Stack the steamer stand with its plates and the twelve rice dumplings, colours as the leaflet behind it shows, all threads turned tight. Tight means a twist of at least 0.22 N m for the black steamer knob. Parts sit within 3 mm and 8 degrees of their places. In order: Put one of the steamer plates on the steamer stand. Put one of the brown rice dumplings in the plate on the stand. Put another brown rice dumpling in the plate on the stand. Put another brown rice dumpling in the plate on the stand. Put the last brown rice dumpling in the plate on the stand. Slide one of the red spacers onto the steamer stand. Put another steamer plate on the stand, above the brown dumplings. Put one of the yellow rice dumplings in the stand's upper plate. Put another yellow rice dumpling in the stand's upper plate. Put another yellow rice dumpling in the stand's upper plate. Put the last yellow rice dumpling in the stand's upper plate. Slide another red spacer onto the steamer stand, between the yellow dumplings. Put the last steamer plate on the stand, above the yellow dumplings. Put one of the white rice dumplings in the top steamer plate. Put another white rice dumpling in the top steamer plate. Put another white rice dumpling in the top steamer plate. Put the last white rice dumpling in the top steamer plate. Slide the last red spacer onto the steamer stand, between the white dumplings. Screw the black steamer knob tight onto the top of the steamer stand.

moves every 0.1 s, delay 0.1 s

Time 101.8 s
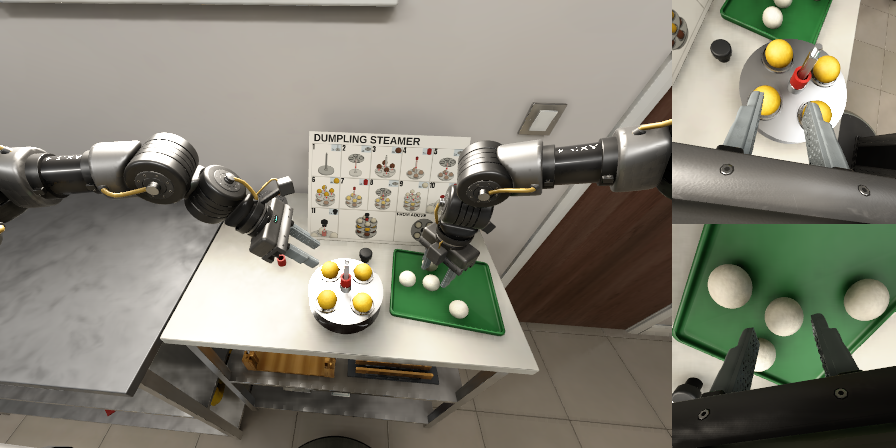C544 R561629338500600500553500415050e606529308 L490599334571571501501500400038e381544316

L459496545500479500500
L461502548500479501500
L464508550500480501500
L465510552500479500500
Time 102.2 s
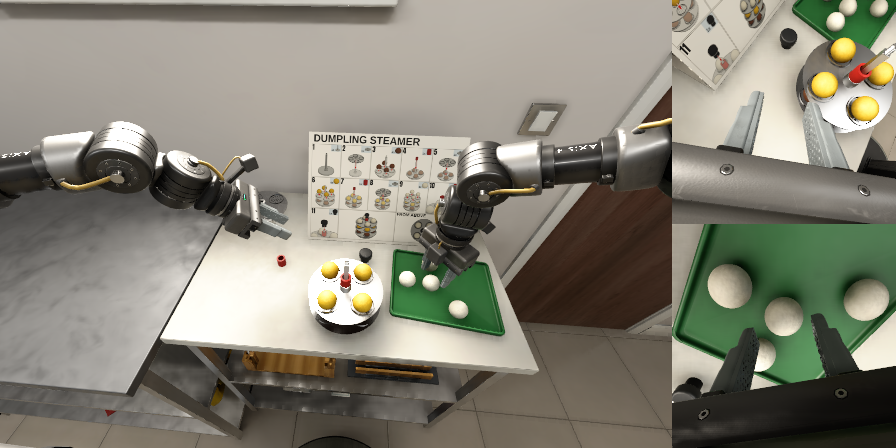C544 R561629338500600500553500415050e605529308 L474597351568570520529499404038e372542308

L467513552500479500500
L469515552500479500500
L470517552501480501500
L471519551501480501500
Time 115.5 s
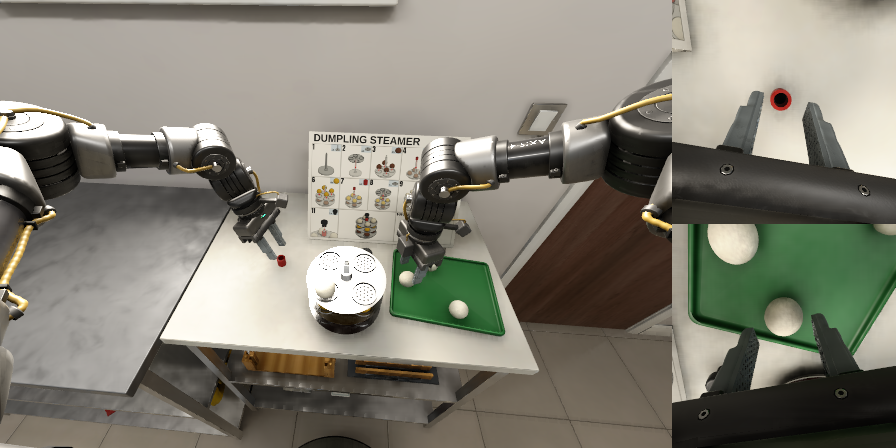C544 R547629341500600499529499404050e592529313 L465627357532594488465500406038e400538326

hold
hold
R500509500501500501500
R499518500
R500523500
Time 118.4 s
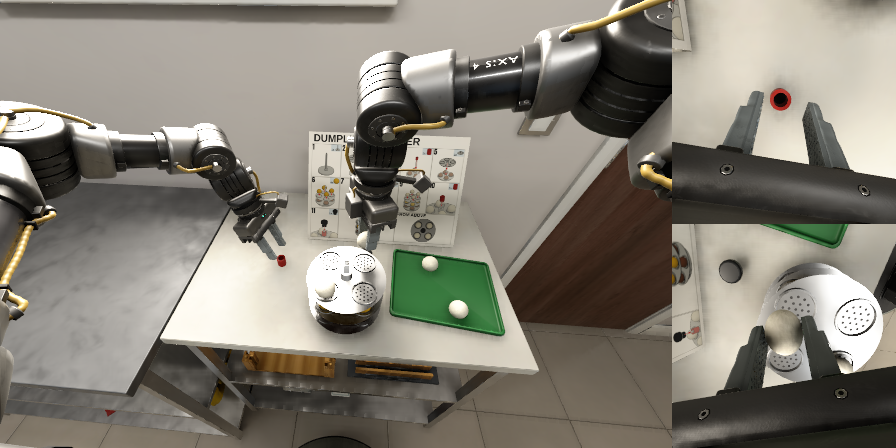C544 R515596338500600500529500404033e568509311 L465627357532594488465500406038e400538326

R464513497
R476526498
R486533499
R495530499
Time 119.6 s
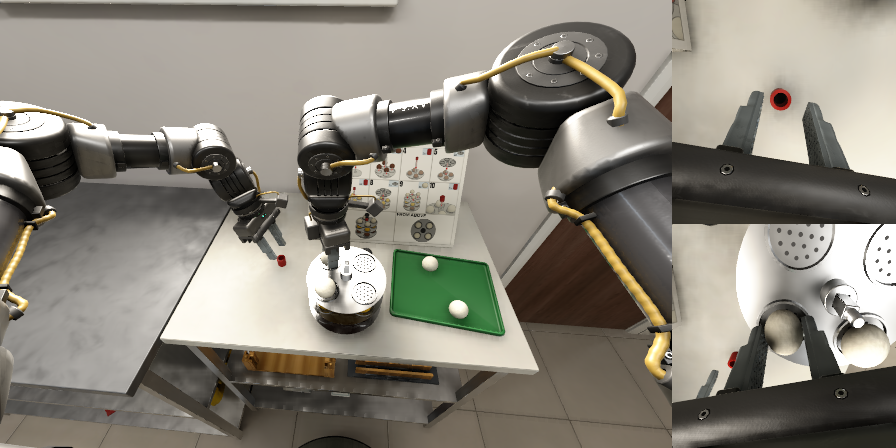C544 R498610337500600500529500404034e552519314 L465627357532594488465500406038e400538326

hold
R500497499
R501487499500499500500
R503477500500498500500
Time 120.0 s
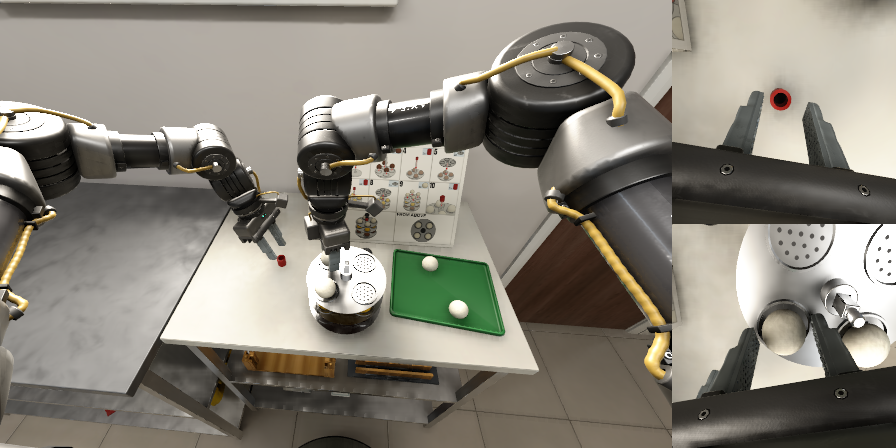C544 R498609337500600500529500404050e552519314 L465627357532594488465500406038e400538326

R511473503500496500500
R521477505500494500500e518479494
R535488509500492500500
R546499511500491500500
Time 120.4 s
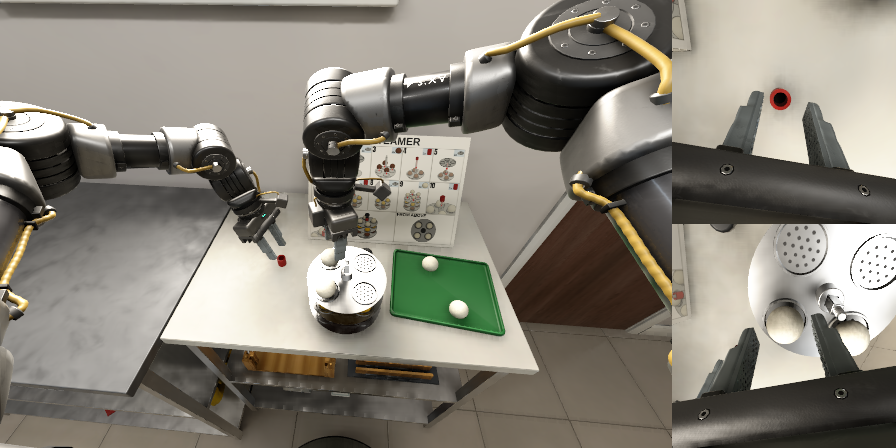C544 R502600338500600500533500406050e556512312 L465627357532594488465500406038e400538326

R553509513500490500500
R554515513500489500500
R555520514500489500500
R552522513500489500500
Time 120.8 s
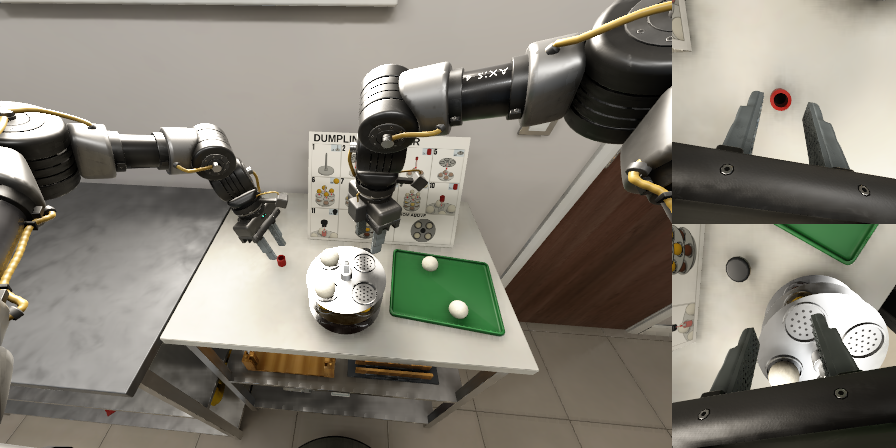C544 R522603342499600500546501411050e572512312 L465627357532594488465500406038e400538326

R553523513500489499500e534509498
R552525512500489499500e532509497
R551526513500489500500
R549527512500489500500
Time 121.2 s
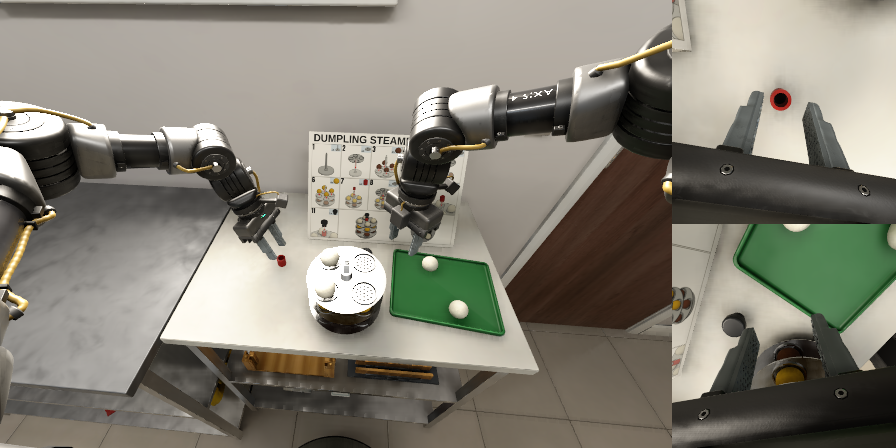C544 R542612347500600500559500419050e586516311 L465627357532594488465500406038e400538326

R545529511500490500500
R537529509501491500500e523525500
R525526506501493500500e516524501
R515521503500495499500e508519502
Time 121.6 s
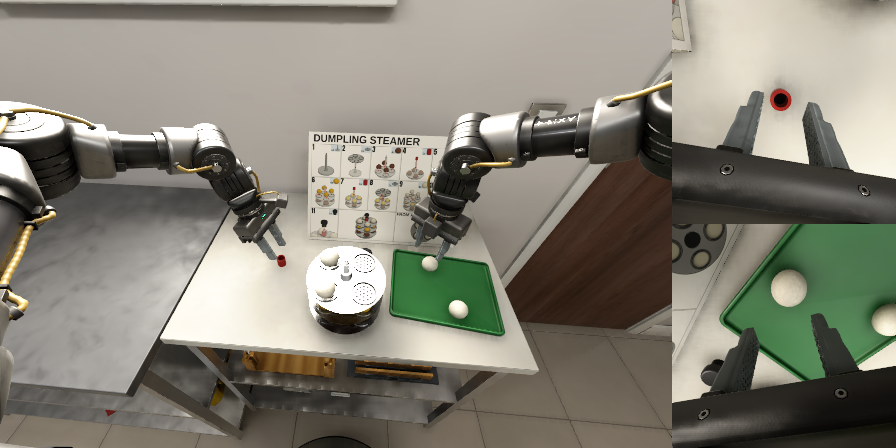C544 R560623351499600500570501428050e597524310 L465627357532594488465500406038e400538326

R506512502e503509501
Re500504501
R499500500501500500500
hold
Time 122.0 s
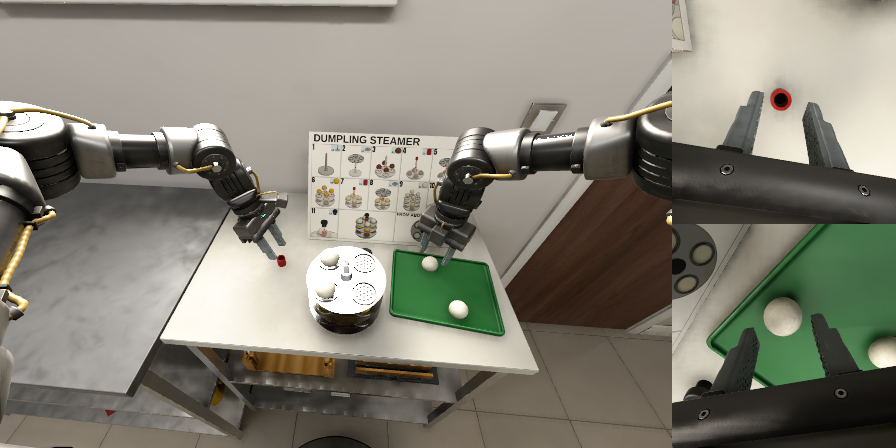C544 R564629352500600500573500432050e599529311 L465627357532594488465500406038e400538326

hold
R500501500
R500509501
R501518501499500500500
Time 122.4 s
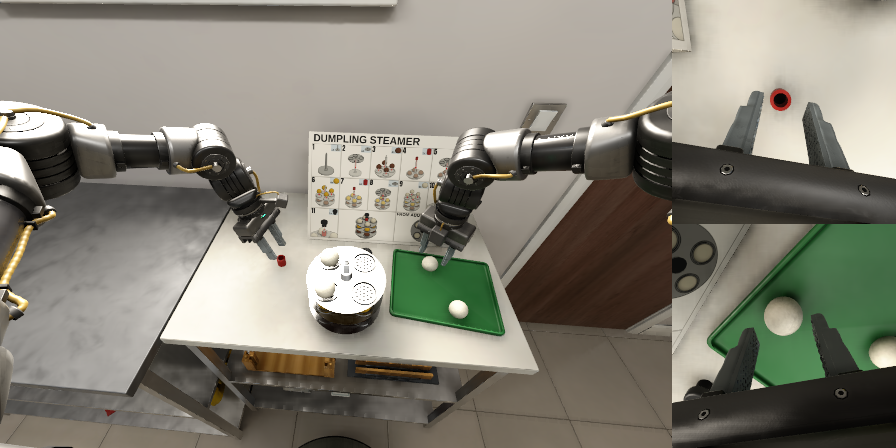C544 R564629352500600501573501432050e599529311 L465627357532594488465500406038e400538326

R501522500
R501519500
R500511500
hold
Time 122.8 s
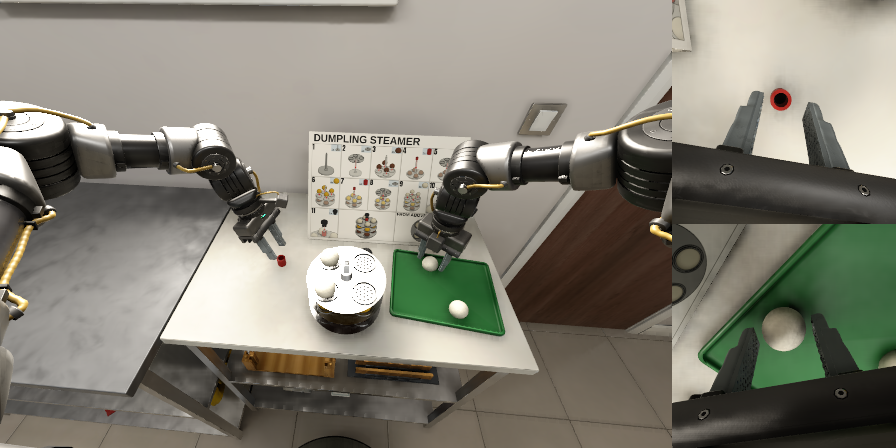C544 R564636352500600499573500432050e598534312 L465627357532594488465500406038e400538326

hold
R500500499500500500481
hold
R500500500
hold
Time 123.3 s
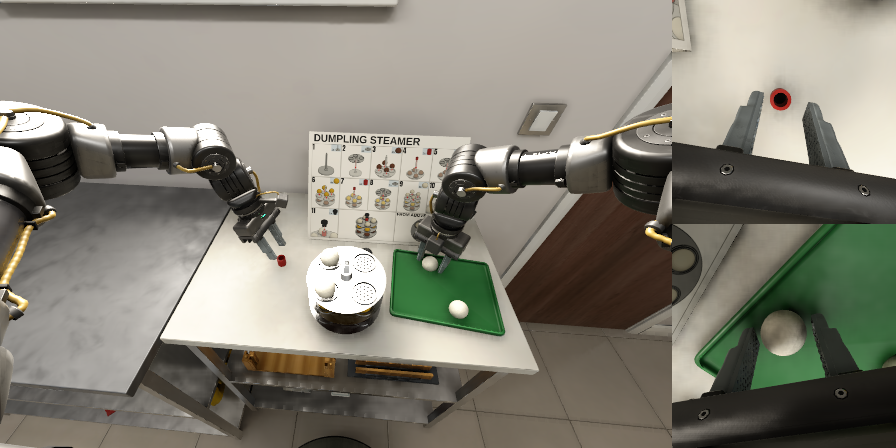C544 R564637352500600499573500432050e598535312 L465627357532594488465500406038e400538326

hold
hold
hold
hold
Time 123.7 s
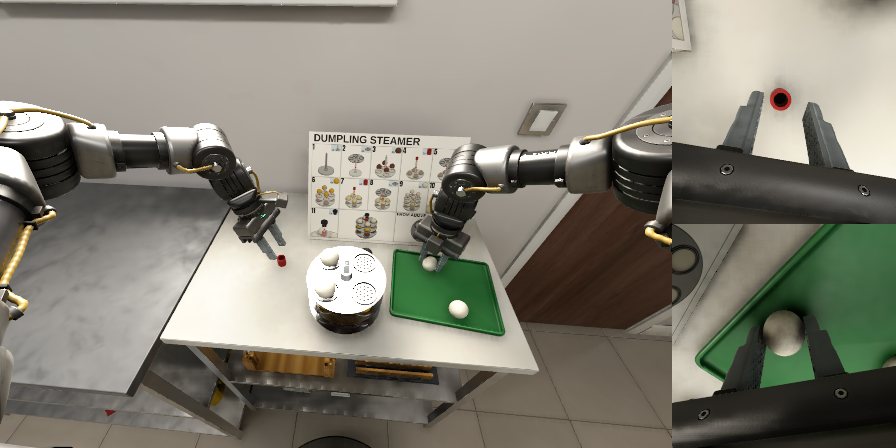C544 R564637352500600499573500432035e598535312 L465627357532594488465500406038e400538326

R500498500
R499488499
R497476497
R490464492e500471494
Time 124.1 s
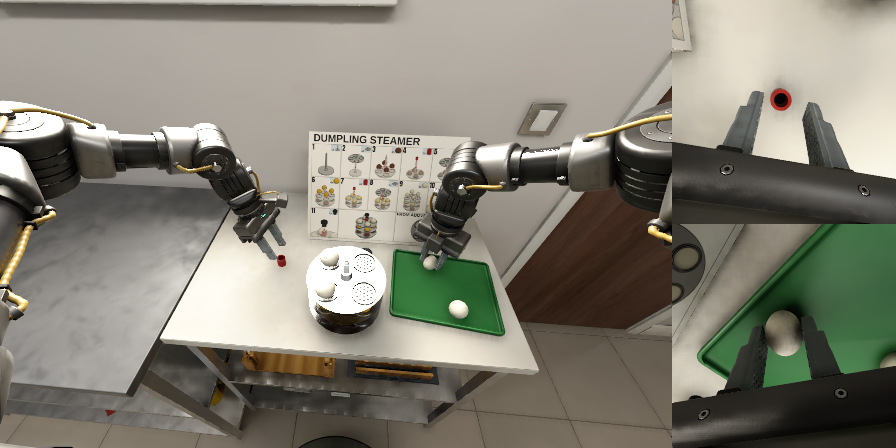C544 R564635352500600500573500432032e598534312 L465627357532594488465500406038e400538326

R481458485e496468494
R472458478
R465461473500500500500
R461467470
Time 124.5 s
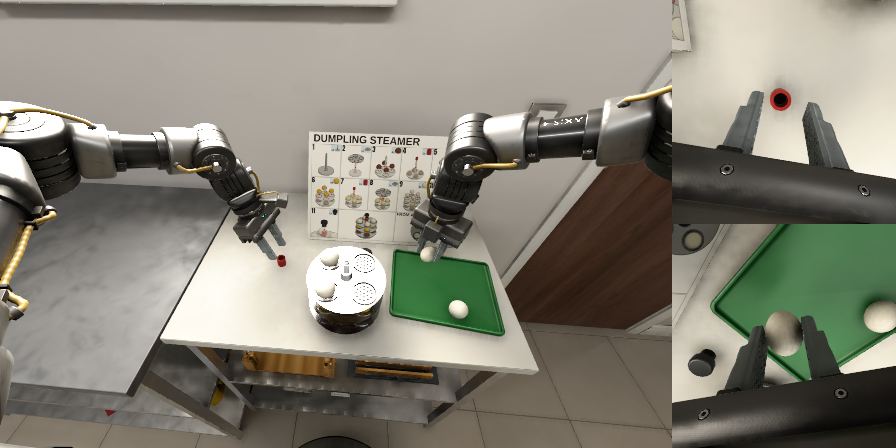C544 R556619346500600500573500432032e598523310 L465627357532594488465500406038e400538326

R459470469
R458473468
R457476468
R456479466e471481499
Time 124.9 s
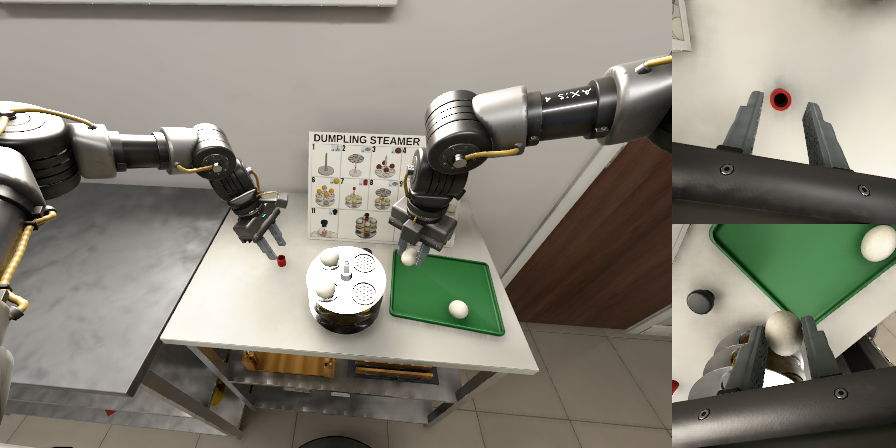C544 R539607334500600500573500432032e592514309 L465627357532594488465500406038e400538326

R456482466
R458489467
R462497471
R470509477
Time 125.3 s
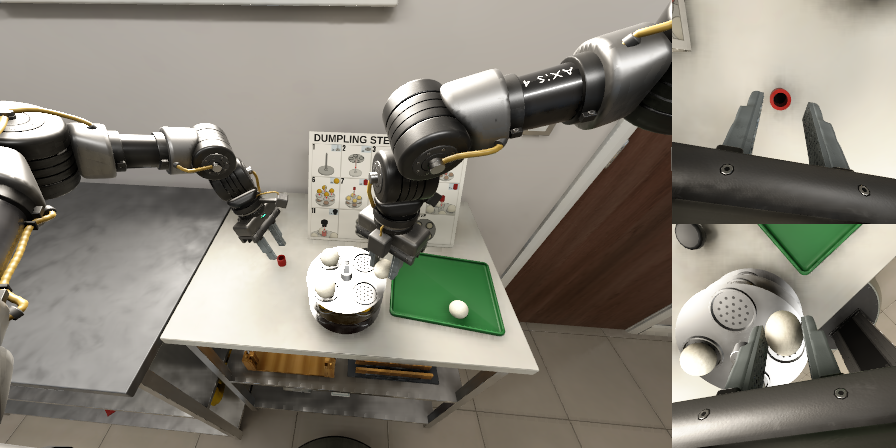C544 R523601321500600500573500432032e580508309 L465627357532594488465500406038e400538326

R481519485
R491521493
R497518498
R500509500
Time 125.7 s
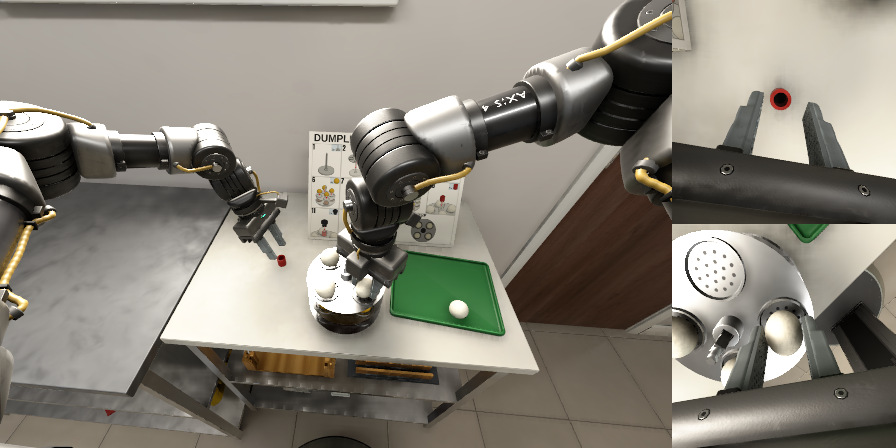C544 R515608316500600500573500432032e571512312 L465627357532594488465500406038e400538326

R500504499
hold
hold
hold
